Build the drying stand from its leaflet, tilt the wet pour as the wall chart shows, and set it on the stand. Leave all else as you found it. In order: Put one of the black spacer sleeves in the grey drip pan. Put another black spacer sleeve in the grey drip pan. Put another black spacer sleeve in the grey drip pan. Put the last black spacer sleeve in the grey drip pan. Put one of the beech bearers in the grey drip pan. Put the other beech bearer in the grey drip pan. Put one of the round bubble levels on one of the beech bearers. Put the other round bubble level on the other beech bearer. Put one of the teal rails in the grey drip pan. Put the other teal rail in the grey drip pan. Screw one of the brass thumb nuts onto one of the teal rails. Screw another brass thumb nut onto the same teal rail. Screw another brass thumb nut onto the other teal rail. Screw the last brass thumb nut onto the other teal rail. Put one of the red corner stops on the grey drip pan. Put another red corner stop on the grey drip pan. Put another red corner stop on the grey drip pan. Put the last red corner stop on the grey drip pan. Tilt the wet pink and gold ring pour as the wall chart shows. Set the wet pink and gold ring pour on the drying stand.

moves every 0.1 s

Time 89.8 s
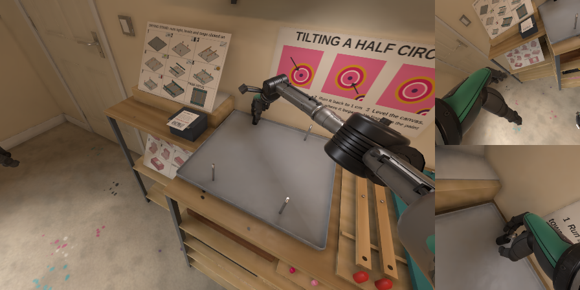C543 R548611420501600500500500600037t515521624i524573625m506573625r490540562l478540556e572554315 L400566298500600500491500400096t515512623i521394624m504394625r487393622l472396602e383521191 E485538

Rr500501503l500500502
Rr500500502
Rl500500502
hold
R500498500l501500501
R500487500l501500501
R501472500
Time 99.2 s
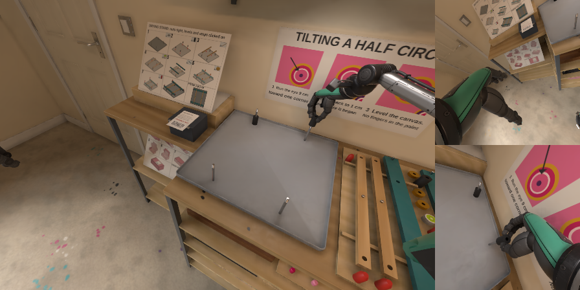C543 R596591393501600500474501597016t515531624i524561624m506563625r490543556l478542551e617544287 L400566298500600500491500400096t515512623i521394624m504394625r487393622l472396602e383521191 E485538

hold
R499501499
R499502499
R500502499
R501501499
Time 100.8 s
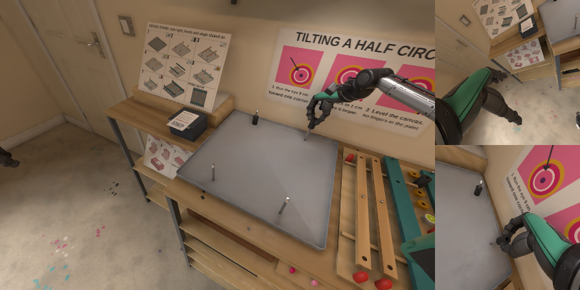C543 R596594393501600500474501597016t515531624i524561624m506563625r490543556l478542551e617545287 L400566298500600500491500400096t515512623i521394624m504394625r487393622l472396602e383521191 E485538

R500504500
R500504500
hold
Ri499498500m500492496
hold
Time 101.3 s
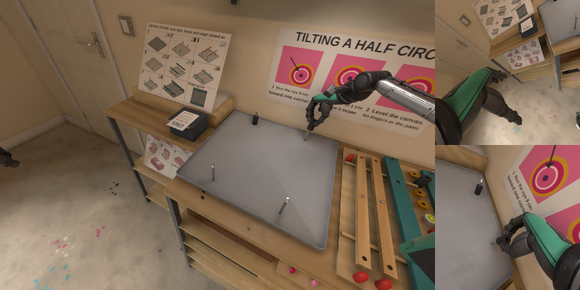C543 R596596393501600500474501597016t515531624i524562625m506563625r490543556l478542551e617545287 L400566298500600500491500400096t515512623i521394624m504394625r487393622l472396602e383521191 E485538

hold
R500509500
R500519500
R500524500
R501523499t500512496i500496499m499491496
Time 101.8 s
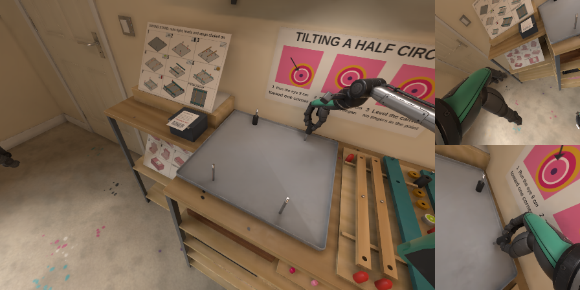C543 R595602393501600500474501597016t515532624i523562625m507563625r490543556l478542551e616547287 L400567298500600500491500400096t515512623i521394624m504394625r487393622l472396602e383521191 E485538

R501521499t501513496i500495499m499490496
R500518499t501515495i499494498m499489495
R500513499
R501510500t500510497i499496499m500491497
Rt500503499i500499500m500497499
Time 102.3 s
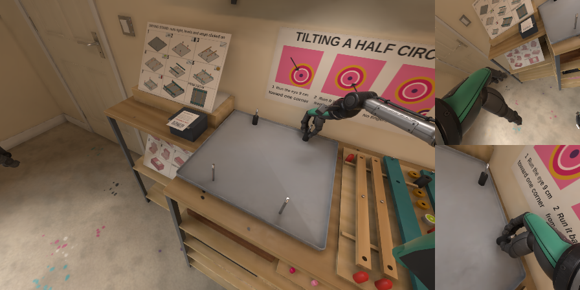C543 R596610393501600500474501597015t516532624i524562625m506563625r490543556l478542551e615549287 L400566298500600500491500400096t515512623i521394624m504394625r487393622l472396602e383521191 E485538

Rt500499500i500501500m500501500
Rt500499500i500501500m500501500
Rt500498500i500502500m500502500
Rt500498500i500502500m500502500
Rt500494500i500507500m500505499r500499501l500499501
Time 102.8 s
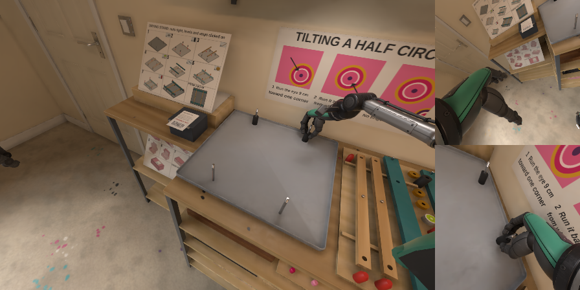C543 R596611393501600500474501597020t516530624i524564625m506566626r490543556l478542551e615550288 L400566298500600500491500400096t515512623i521394624m504394625r487393622l472396602e383521191 E485538

Rt499492501i500508500m500507500r500499502
Rt499493501r500498506l501498505
Ri500503500r500499504l501499504
Rt500498500r500499506
Rr500499505l500500502
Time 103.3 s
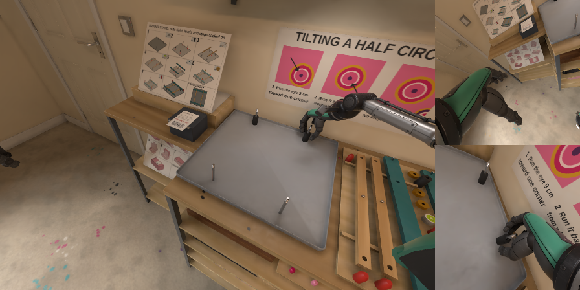C543 R596611393501600500474501597037t515521625i524573625m506573626r490541562l479540555e615550288 L400566298500600500491500400096t515512623i521394624m504394625r487393622l472396602e383521191 E485538

hold
Rt500499500l500500502
Rr500500501
Rl500500502
hold
R500498499
R500488499l501500501
R500476500
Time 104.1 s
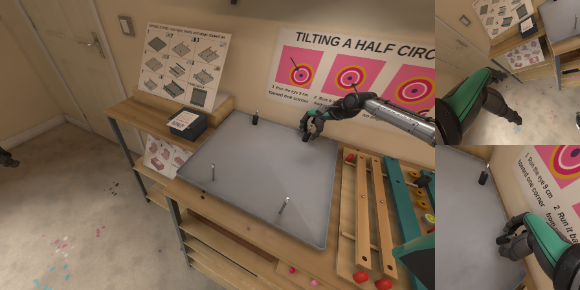C543 R596610392501600500474501597038t515520624i524573625m506573626r490540566l478539559e616549287 L400566298500600500491500400096t515512623i521394624m504394625r487393622l472396602e383521191 E485538

R500463500
R499457500
R500460500
R500469500
R500483500
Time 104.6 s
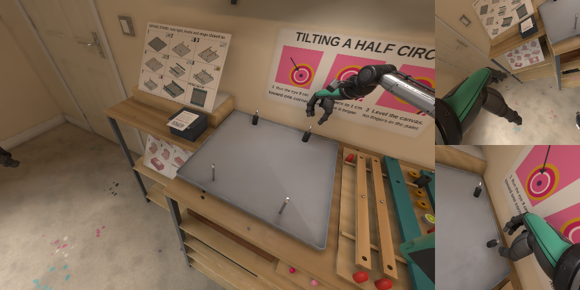C543 R596591393501600500474500597038t515520624i524573625m506573626r490540566l479539560e617544287 L400566298500600500491500400096t515512623i521394624m504394625r487393622l472396602e383521191 E485538

hold
hold
R500500500
B500500499
B500501492
B501502477
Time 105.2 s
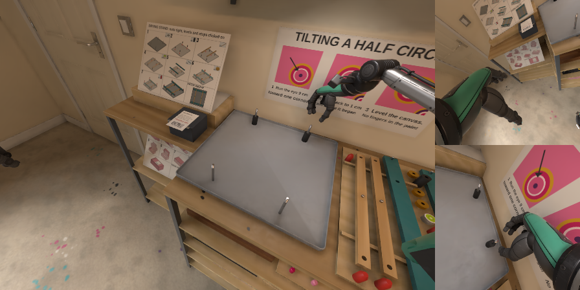C543 R596589393501600500474501597038t515520624i524573625m506573626r490540566l479539560e617544287 L400566298500600500491500400096t515512623i521394624m504394625r487393622l472396602e383521191 E485538

B500503461
B500504448
B501505438
B502506430
B501506428
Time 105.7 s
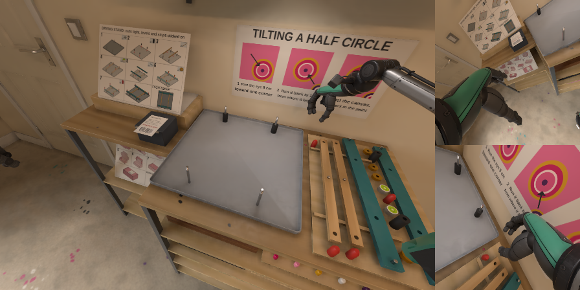C543 R596589393501600500474501597038t515520624i524573625m506573626r490540566l479539560e617544287 L400566298500600500491500400096t515512623i521394624m504394625r487393622l472396602e383521191 E485538

B501505430
B502504436
B502504446
B501503460
B500502476
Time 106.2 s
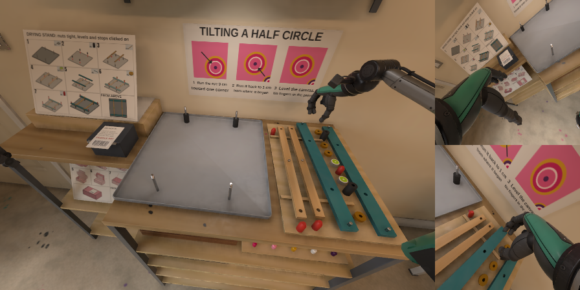C543 R596589393501600500474501597038t515520624i524573625m506573626r490540566l479539560e617544285 L400566298500600500491500400096t515512623i521394624m504394625r487393622l472396602e382521192 E485538

hold
hold
hold
hold
hold
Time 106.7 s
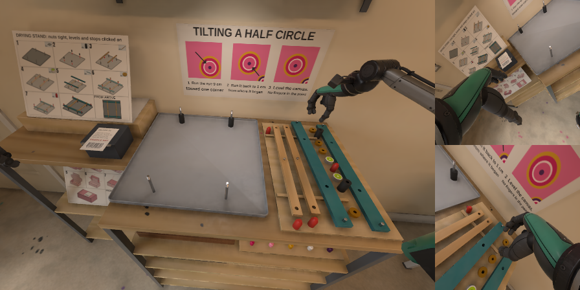C543 R596589393501600500474501597038t515520624i524573625m506573626r490540566l479539560e617544287 L400566298500600500491500400096t515512623i521394624m504394625r487393622l472396602e383521191 E485538

hold
hold
R512500503500501500500
R524502507500502500500
R532508509500503501500
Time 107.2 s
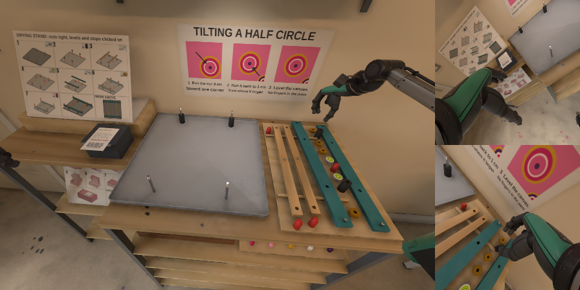C543 R602589395501600500476501597038t515520624i524573625m506573626r490540566l479539560e616544288 L400566298500600500491500400096t515512623i521394624m504394625r487393622l472396602e383521191 E485538

R532515510500505501500
R522522507501505500500
R510526503501504500500
R502524500
R500518500
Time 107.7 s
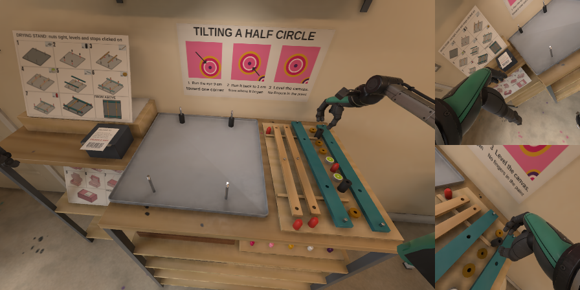C543 R610601397500600500482500598038t515520624i524573625m506573626r490540566l479539560e614548290 L400566298500600500491500400096t515512623i521394624m504394625r487393622l472396602e383521191 E485538

R500510500500501499500
hold
R500500499
hold
hold
hold
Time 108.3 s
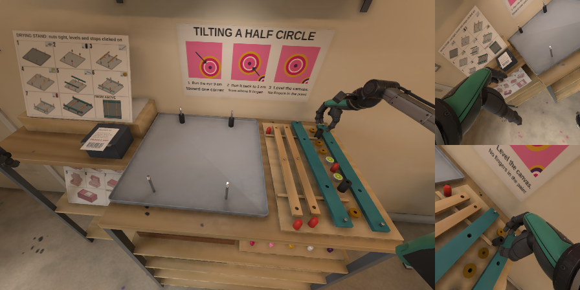C543 R610603397501600500483500598038t515520624i524573625m506573626r490540566l479539560e614549289 L400566298500600500491500400096t515512623i521394624m504394625r487393622l472396602e383521191 E485538

R500508500
R500517499
R500518499
R500513500
R499507500
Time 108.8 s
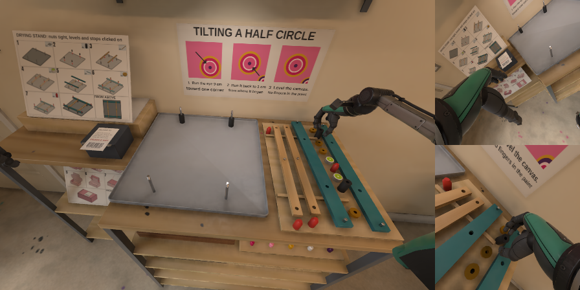C543 R610608397501600500483500598038t515520624i524573625m506573626r490540566l479539560e613551290 L400566298500600500491500400096t515512623i521394624m504394625r487393622l472396602e383521191 E485538

hold
hold
Rt500503500i500497500m500497500
Rt500509500i500492500m500491500
Rt500512500i500488500m500488500
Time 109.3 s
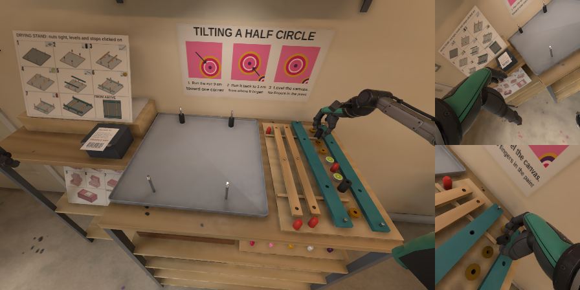C543 R610610397501600500483500598026t515526625i524567625m506567626r490540566l479539560e613551290 L400566298500600500491500400096t515512623i521394624m504394625r487393622l472396602e383521191 E485538

R500500500t500505499i500498500m500498499
Rt500501500i500499500m500498500
Rt500502499i499497499m500497499
Rt501509498i499493499m500493499r500500498l500500498
Rt501515496i499491498m500492497r500500497
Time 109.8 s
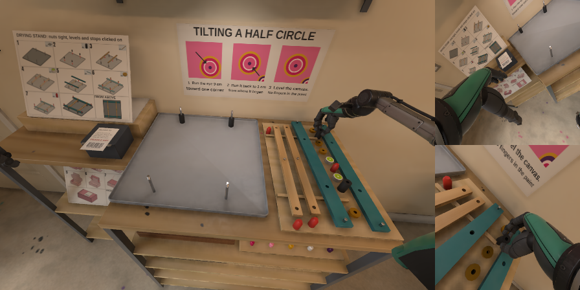C543 R610610397501600500483500598017t515530624i524563625m506562625r490540565l479539558e613551290 L400566298500600500491500400096t515512623i521394624m504394625r487393622l472396602e383521191 E485538

Rt501517495i499492498m500492497r500500497l501500497
Ri499491497r500500497
Rm500492497r500500497l501500498
Rr500500497l500500498
Rr500500497l500500498
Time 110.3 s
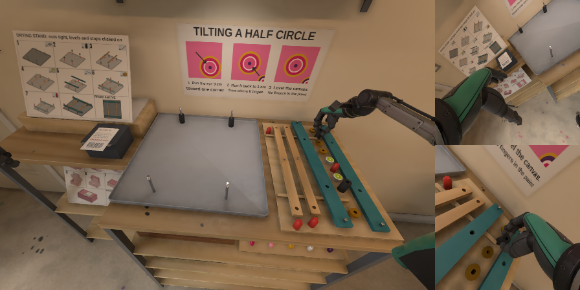C543 R610610397501600500483500598015t515531624i524562625m506561625r490540560l479540555e613551290 L400566298500600500491500400096t515512623i521394624m504394625r487393622l472396602e383521191 E485538

R500497500
R500486500r500501497l500501498
R500472500
R499459499
R495452497500499500500r499501499l500501498
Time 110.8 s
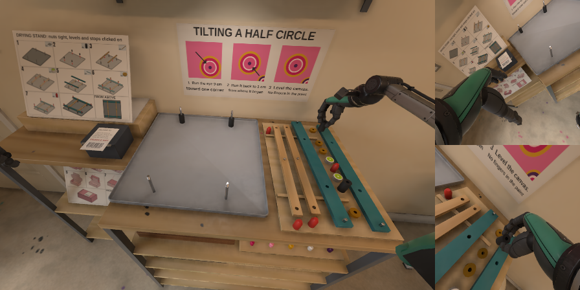C543 R609597396501600500483500598015t515531624i524562625m506561625r490541557l479541552e615548289 L400566298500600500491500400096t515512623i521394624m504394625r487393622l472396602e383521191 E485538

R482456492500497500500
R468466486500497501500
R457482481500497501500t502516495r500502499
R452493479500496500500e509491488
R450500478499496500500
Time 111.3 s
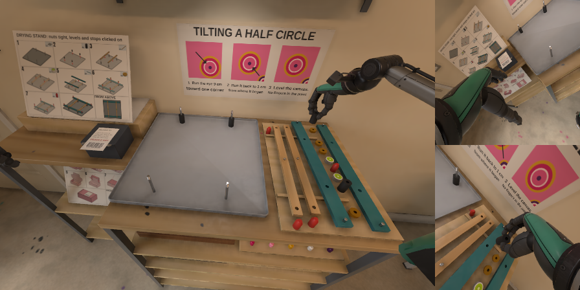C543 R590585388501600501477499597015t516531624i524562625m506561625r490543556l478541551e619542284 L400566298500600500491500400096t515512623i521394624m504394625r487393622l472396602e383521191 E485538

R450500478499496500500
R449501477499496501500
R449500478500497501500
R449500478500497501500
R449500477499496500500
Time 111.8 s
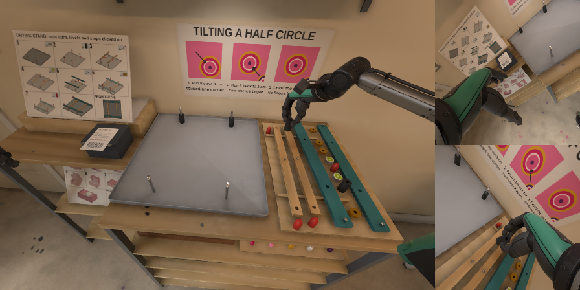C543 R563585376500600501471499596015t516531624i524562625m506561625r490543556l478541551e620542283 L400566298500600500491500400096t515512623i521394624m504394625r487393622l472396602e383521191 E485538

R449500478499496500500
R449500478500496500500
R450500478500496501500e489507514
R450500478499496501500e487507516
R450500478499496500500
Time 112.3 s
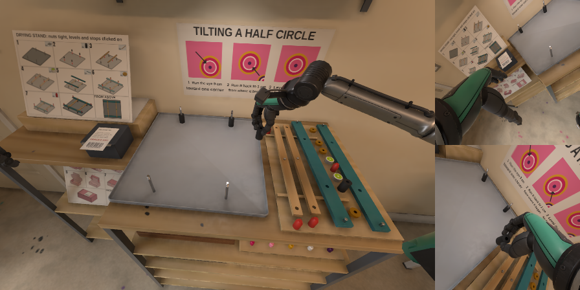C543 R537585364500600500464500593015t516531624i524562625m506561625r490543556l478541551e615546289 L400566298500600500491500400096t515512623i521394624m504394625r487393622l472396602e383521191 E485538

R449500478500497500500
R449500478500497500500
R450500478500496500500
R450500478500496500500
R450499478500497500500
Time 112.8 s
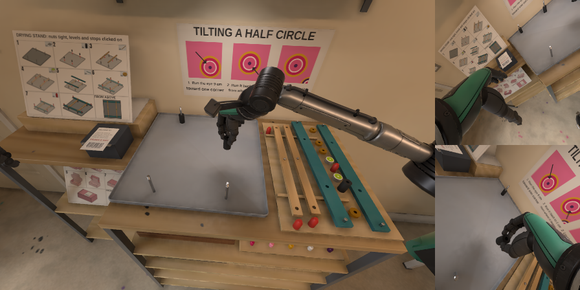C543 R510585353500600500458500591015t516531624i524562625m506561625r490543556l478541551e602554300 L400566298500600500491500400096t515512623i521394624m504394625r487393622l472396602e383521191 E485538

R450500478500497500500
R450500478500496500500e462507520
R449500478500496500500e460505518
R449499478500496501500e458505516
R450499477500497501500
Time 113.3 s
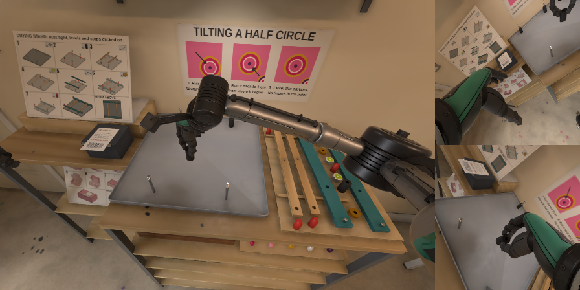C543 R484585341500600500453500588015t516531624i524562625m506561625r490543556l478541551e581558311 L400567298500600500491500400096t515512623i521394624m504394625r487393622l472396602e383521191 E485538

R451500478500497500500
R453500479500497500500
R457501481
R464503484
R471505487
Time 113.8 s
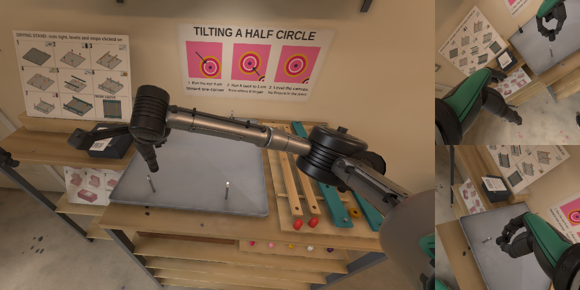C543 R461586331500600500450500587015t516531624i524562625m506561625r490543556l478541551e559560314 L400566298500600500491500400096t515512623i521394624m504394625r487393622l472396602e383521191 E485538

R483509492
R493511497e497502499
R499508500
R501503500
hold
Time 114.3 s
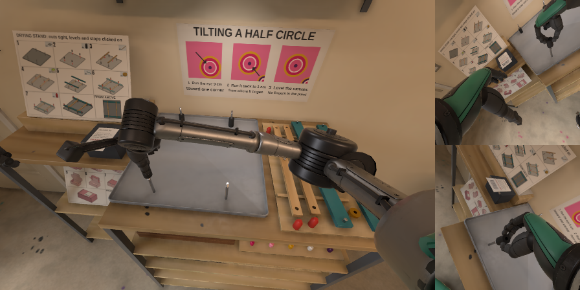C543 R458590330500600500450500587015t516531624i524562625m506561625r490543556l478541551e554561314 L400567298500600500491500400096t515512623i521394624m504394625r487393622l472396602e383521191 E485538

hold
hold
R500501500
R500503499
R499504499
R499503500
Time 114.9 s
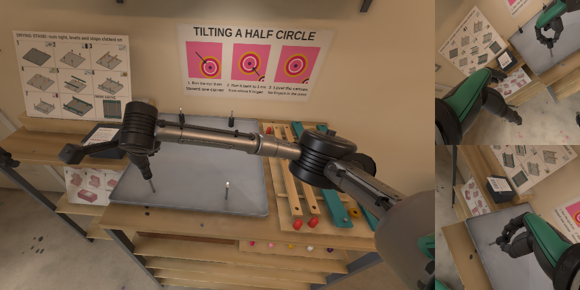C543 R458591330500600500450500587015t516531624i524562625m506561625r490543556l478541551e555561313 L400567298500600500491500400096t515512623i521394624m504394625r487393622l472396602e383521191 E485538

hold
R500502500
R500501499
R500500498
R500500498
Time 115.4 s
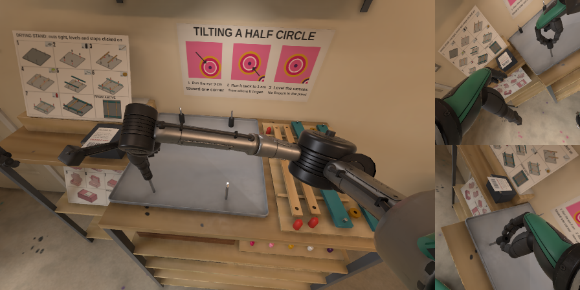C543 R458592330500600500450500587015t516531624i524562625m506561625r490543556l478541551e554562313 L400567298500600500491500400096t515512623i521394624m504394625r487393622l472396602e383521191 E485538

R501501498
R502501499
R501501500
hold
R500501500
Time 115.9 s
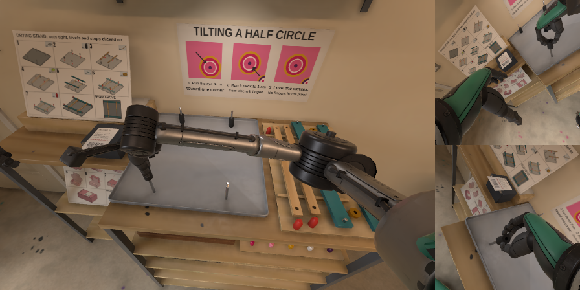C543 R458592330500600500450500587015t516531624i524562625m506561625r490543556l478541551e555562313 L400567298500600500491500400096t515512623i521394624m504394625r487393622l472396602e383521191 E485538

R500501500
hold
R500500499
hold
hold
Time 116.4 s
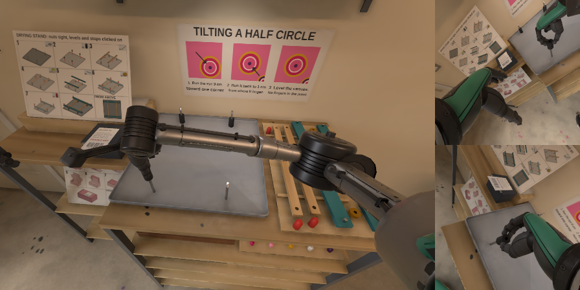C543 R458593330500600500450500587015t516531624i524562625m506561625r490543556l478541551e555562313 L400567298500600500491500400096t515512623i521394624m504394625r487393622l472396602e383521191 E485538

R500500500
R500502500
R500504500
R500505500
R500505499
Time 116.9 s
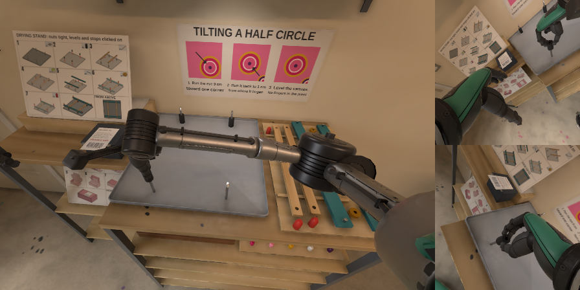C543 R458594330500600500450500587015t516531624i524562625m506561625r490543556l478541551e555563313 L400567298500600500491500400096t515512623i521394624m504394625r487393622l472396602e383521191 E485538

R500504499
R500503499
hold
hold
hold
R500510499
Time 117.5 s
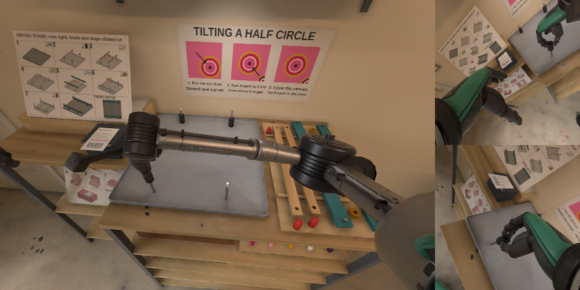C543 R458595330500600500450500587015t516531624i524562625m506561625r490543556l478541551e555563312 L400567298500600500491500400096t515512623i521394624m504394625r487393622l472396602e383521191 E485538

R500520499
R501525499
R500524499
R500521499t500515496m500491496
R500517499
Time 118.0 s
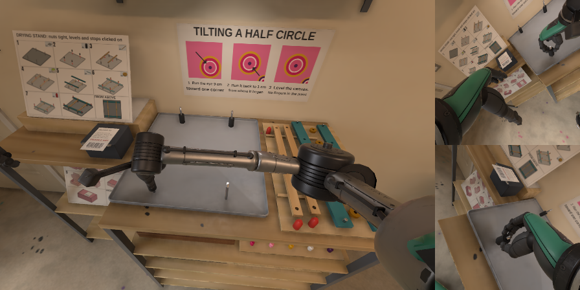C543 R458606330500600500450500587015t515532624i524562625m506562626r490543556l478541551e556568310 L400567298500600500491500400096t515512623i521394624m504394625r487393622l472396602e383521191 E485538

R500514499
R500511499t501511497i498493498m500493497
Rt501504499i499498499m500497499
R501502499t500499500i500501500m500501500
Rt500499500i500501500m500501500
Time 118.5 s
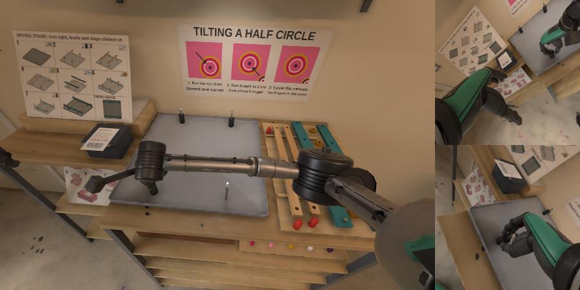C543 R458611330500600500450500587017t515531624i524564625m506563626r490543556l478541551e557570309 L400567298500600500491500400096t515512623i521394624m504394625r487393622l472396602e383521191 E485538

R500501499t500498500i500501500m500501500
Rt500497500i500502500m500502500
Rt500494500i500505500m500506500r500499501l500499501
Rt500491500i500510500m500511499r500500503l501497503
Ri499507500m500508499r500499504l500498505
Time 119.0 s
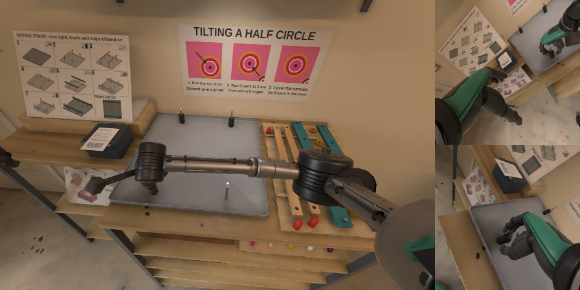C543 R458611330500600500450500587034t515523624i524572626m506573625r490543558l479539553e557570309 L400567298500600500491500400096t515512623i521394624m504394625r487393622l472396602e383521191 E485538

Rm500504500r500497504
Rm500499500r500498505l500500502
Rm500499500r500500504l501501503
Rr500501503
Rr500500502l500500503
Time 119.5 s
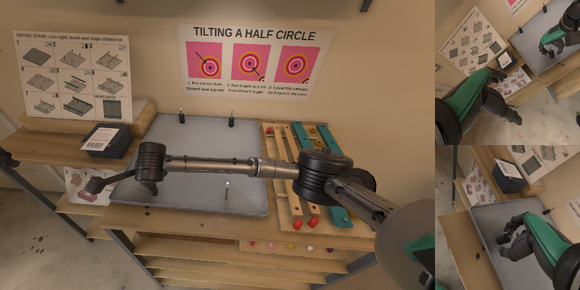C543 R458611330500600500450500587038t515521624i524574626m506573625r490541565l478539559e557570309 L400567298500600500491500400096t515512623i521394624m504394625r487393622l472396602e383521191 E485538

hold
Rr500499501
Rl501500501
R500498500r500500501
R500487500e500492504
R501473500
R504460501
R509454501500499500500
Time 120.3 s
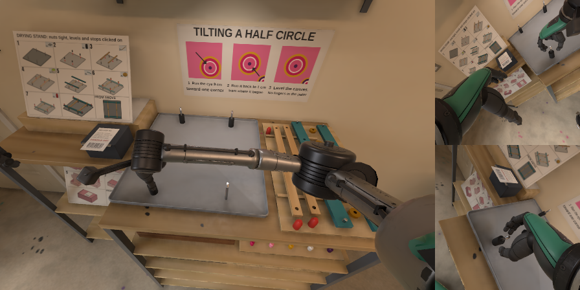C543 R458604330500600500450500587038t515521624i524574626m506573625r490540566l479539560e557566311 L400567298500600500491500400096t515512623i521394624m504394625r487393622l472396602e383521191 E485538

R523461503500497500500
R539474504500496499500
R550487506500496499500e550492497
R554496506500496500500e556494491
R555500506499496500500e558493486
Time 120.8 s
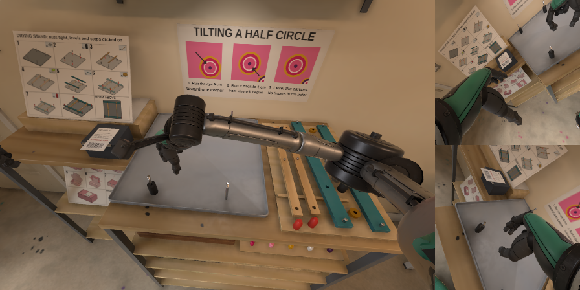C543 R478589332500600501445499583038t515521624i524574626m506573625r490540566l479539560e576561311 L400567298500600500491500400096t515512623i521394624m504394625r487393622l472396602e383521191 E485538

R554501506499496500500e557491481
R554500506500497499500e555488476
R554500506500497499500e554485471
R554500506499496500500e551480467
R554500507499496500500
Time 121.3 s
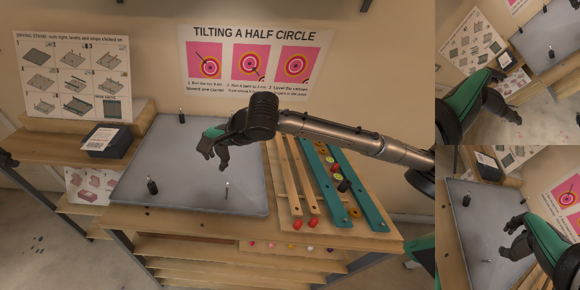C543 R507589335500600501439499579038t515521624i524574626m506573625r490540566l479539560e605554298 L400567298500600500491500400096t515512623i521394624m504394625r487393622l472396602e383521191 E485538

R554499507500496500500
R554499506500496500500
R554500505499497500500
R554500504499497499500
R554500502500496499500
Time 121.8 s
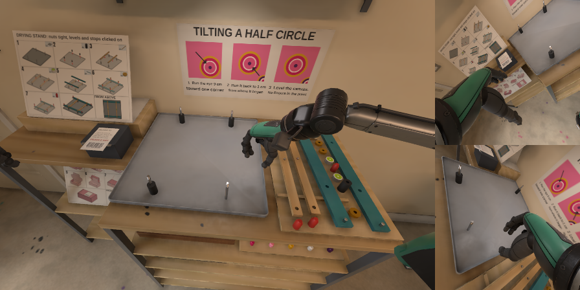C543 R535589338500600500434500575038t515521624i524574626m506573625r490540566l479539560e624538275 L400566298500600500491500400096t515512623i521394624m504394625r487393622l472396602e383521191 E485538

R554499499500496500500
R555500497499497500500
R555500496500497500500e505473461
R554500496500496500500
R554499496500496500500
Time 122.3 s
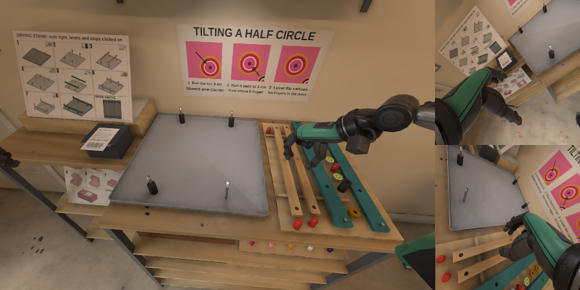C543 R564589337500600501429499571038t515521624i524574626m506573625r490540566l479539560e629522254 L400566298500600500491500400096t515512623i521394624m504394625r487393622l472396602e383521191 E485538

R554500495499496500500
R554500495499496500500
R554500495500496500500
R553501495500496499500
R547508496499496499500
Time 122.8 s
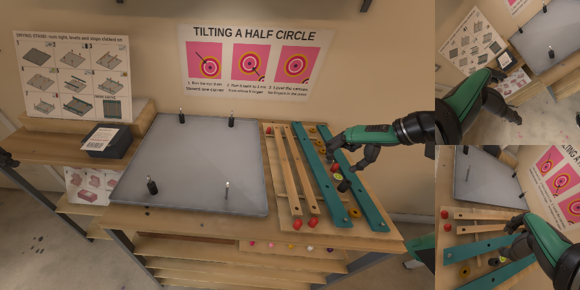C543 R592589335500600501425499566038t515521624i524574626m506573625r490540566l479539560e629519241 L400567298500600500491500400096t515512623i521394624m504394625r487393622l472396602e383521191 E485538

R539516497
R524523498
R510527499
R502524500
R501517500
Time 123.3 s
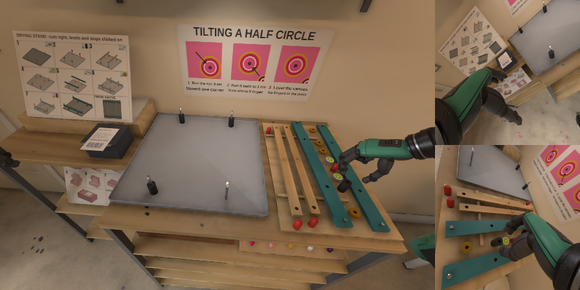C543 R604600334500600500423500564038t515521624i524574626m506573625r490540566l479539560e630522243 L400566298500600500491500400096t515512623i521394624m504394625r487393622l472396602e383521191 E485538

R500509500
hold
hold
hold
hold
R500509500501500500500
